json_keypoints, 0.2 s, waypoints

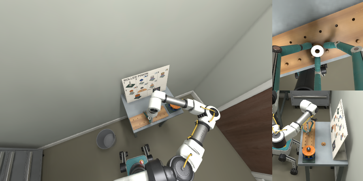R 416 -198 826, 0 0 -100, -68 -74 0, 34, tips 0 -23 200, 20 11 200, -20 12 200. Base. Camera 195 -24 1724, 50 -12 -86, -24 -97 0
{"arm": {"points": [415.8, -197.8, 946.4, 434.3, -178.2, 826.4, 398.1, -217.6, 826.4], "thumb": [0.0, -23.2, 199.6], "index": [20.4, 11.3, 199.6], "middle": [-19.9, 11.5, 199.6]}, "base": [0.0, 0.0, 0.000]}

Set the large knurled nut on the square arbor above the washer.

{"arm": {"points": [415.7, -197.9, 946.5, 427.7, -185.5, 826.6, 404.9, -210.2, 826.5], "thumb": [0.0, -18.2, 199.6], "index": [15.4, 9.3, 199.6], "middle": [-14.9, 8.5, 199.6]}, "base": [0.0, 0.3, 0.000]}
